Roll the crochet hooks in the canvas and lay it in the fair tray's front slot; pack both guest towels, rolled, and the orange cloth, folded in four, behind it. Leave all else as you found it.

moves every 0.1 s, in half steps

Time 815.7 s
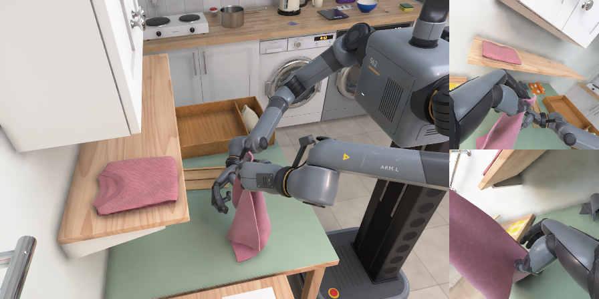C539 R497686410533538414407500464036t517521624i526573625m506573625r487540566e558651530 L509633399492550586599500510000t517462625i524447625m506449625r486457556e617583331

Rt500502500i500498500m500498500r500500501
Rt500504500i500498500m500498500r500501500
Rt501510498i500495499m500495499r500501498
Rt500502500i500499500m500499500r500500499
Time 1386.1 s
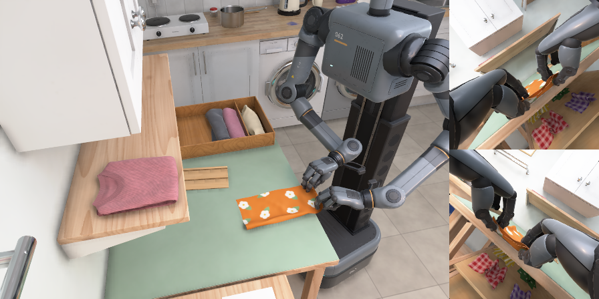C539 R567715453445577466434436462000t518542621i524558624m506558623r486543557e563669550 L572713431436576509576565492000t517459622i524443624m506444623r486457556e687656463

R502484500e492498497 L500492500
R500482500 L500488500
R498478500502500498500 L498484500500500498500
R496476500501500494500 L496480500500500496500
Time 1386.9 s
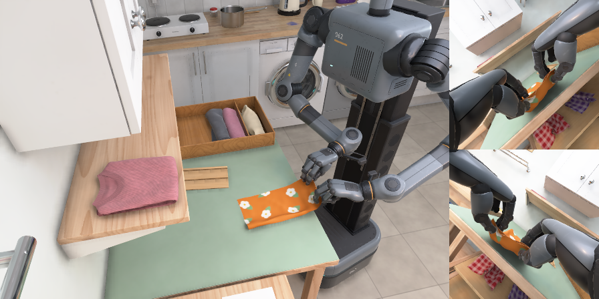C539 R565704452450581468430441460000t518542621i524558624m506558623r486543557e559668552 L570704431441580508580559491000t517459622i524443624m506444623r486457556e691652456

R481462496504502496500 L479460496499500494500
R481462496503500494500e480494502 L480460498499500494500
R479464496503500494500 L480462498499500494500
R479464496504500496500 L479464496499500494500
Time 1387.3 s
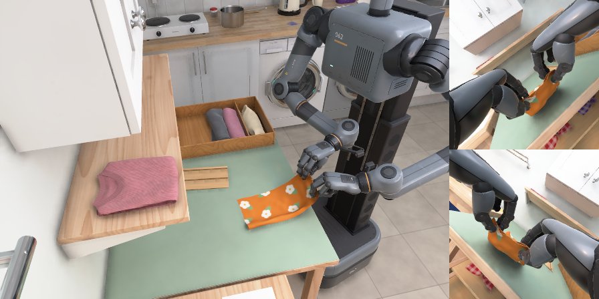C539 R561696452453584471427445459000t518542621i524558624m506558623r486543557e555667553 L565696430445583507583555491000t517459622i524443624m506444623r486457556e693647444

R479464496504500496500 L477464496499500494500
R475464495502500496500 L476464497500500496500
R473466495502500496500 L473464495500502496500
R471466495504500496500 L471464495500502496500
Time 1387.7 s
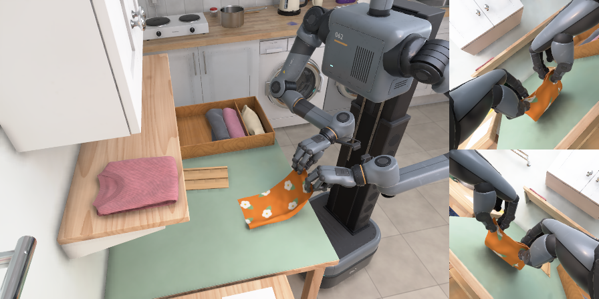C539 R556688451456586472426448458000t518542621i524558624m506558623r486543557e553666553 L560688429449585507585552491000t517459622i524443624m506444623r486457556e690639426

R471464495504500496500e481490496 L469462495500500496500
R469464493502500496500e479488494 L468464497499500494500
R467464493502500496500 L468464497499500494500
R467464495502500496500 L467464495500500496500
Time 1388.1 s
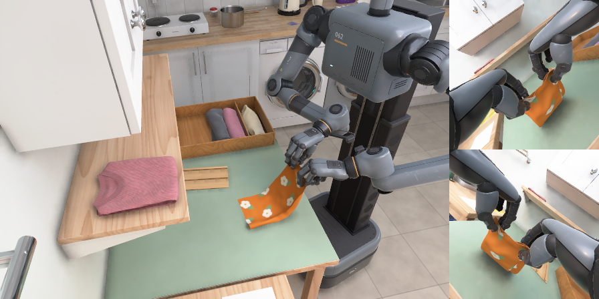C539 R550680449460588474424452456000t518542621i524558624m506558623r486543557e549664553 L554680428452588507587548490000t517459622i524443624m506444623r486457556e680624406

R469462495502500496500 L467464495500502496500
R469464495504500496500 L467462495499502494500
R469464493 L469462495499500494500
R469464493502502496500 L471466495500500496500
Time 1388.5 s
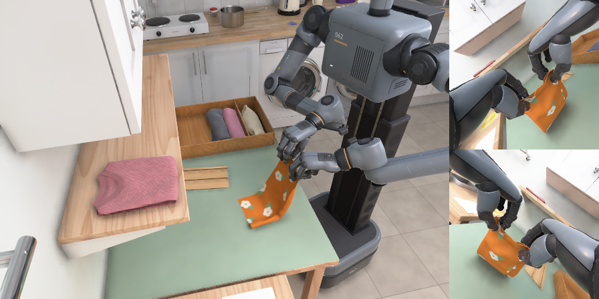C539 R543673448462589476422455455000t518542621i524558624m506558623r486543557e546662552 L547672427456589506589545490000t517459622i524443624m506444623r486457556e667609395

R471464495502502496500e485490490 L472466497500500496500
R473466495502500498500 L473464495500500496500
R474466497502500498500 L473464495500500496500
R476464497502500498500 L474466497
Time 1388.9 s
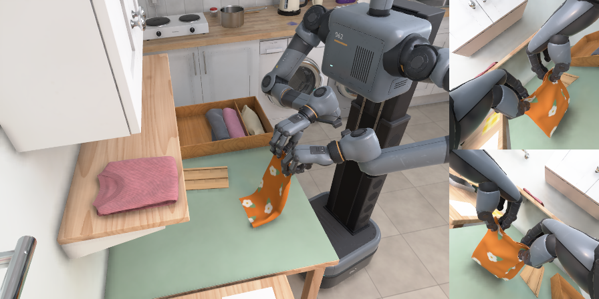C539 R537666447464591477421458455000t518542621i524558624m506558623r486543557e543660549 L542666425458591506590542490000t517459622i524443624m506444623r486457556e660599392

R475464495502500498500 L476466497500500498500
R475466495502500498500 L477464496500500498500
R477466496 L476464497500500498500
R476466497500500498500e485486490 L476466497498500496500
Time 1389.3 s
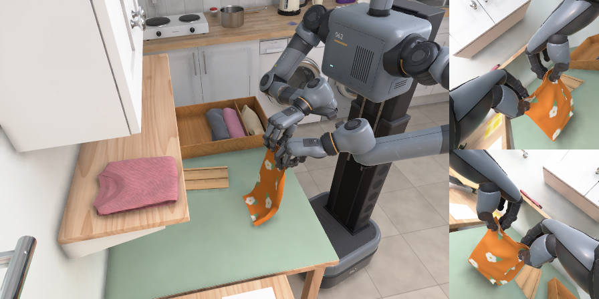C539 R531657446466592479420460454000t518542621i524558624m506558623r486543557e541658547 L535657424460591506591540490000t517459622i524443624m506444623r486457556e655594390

R476466497500500498500 L476466497
R476466497502500498500 L476466497500500498500
R477466496502500498500 L477466496500500498500
R477466494502500498500 L477466496500500498500
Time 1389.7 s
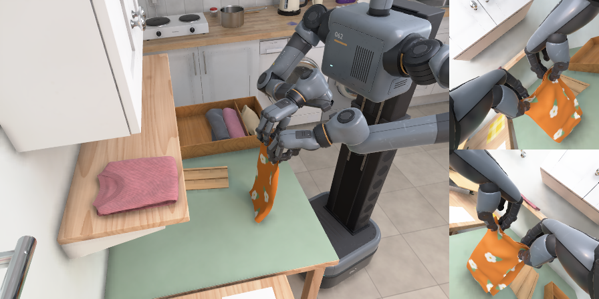C539 R526650445468592479420462454000t518542621i524558624m506558623r486543557e538655544 L530650423462592506592538490000t517459622i524443624m506444623r486457556e651589390

R479466494 L477466496500500498500
R479466496502500498500 L478466498500500496500
R477466496 L480466498
R477468496500500498500 L479468496500500498500e484474502
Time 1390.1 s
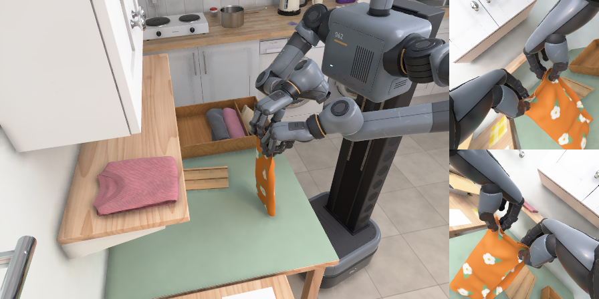C539 R521643444469593480419464454000t518542621i524558624m506558623r486543557e536653540 L525643423464593506593536490000t517459622i524443624m506444623r486457556e647584390

R482472498500500498500 L481472496
R484474498502500498500 L484472498498500498500
R488478497e489484489 L488478497
R490482499 L490482499500500498500
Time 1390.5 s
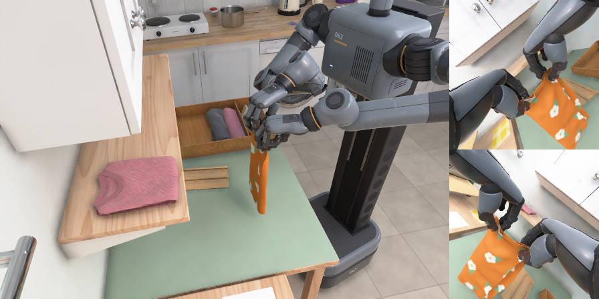C539 R518637443471594481419465453000t518542621i524558624m506558623r486543557e534650538 L522637422465594505593535490000t517459622i524443624m506444623r486457556e644580390

R492488499 L492488499
R496490498 L494490499
R498494500500500498500
R500498500
